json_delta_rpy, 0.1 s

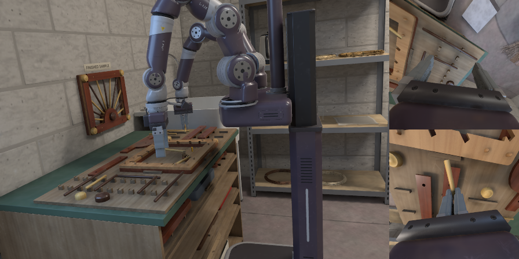R 429 -284 86, 0 -1 -100, 95 30 0, 8. L 290 331 159, 0 0 -100, -29 96 0, 94. Base. Camera -120 1217 435, 31 -92 -22, -95 -29 -10

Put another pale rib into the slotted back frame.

{"right": {"position": {"x": -6.0, "y": 25.8, "z": -0.1}, "rotation": {"roll": -0.1, "pitch": 0.1, "yaw": 4.4}, "grip": 0.00}}
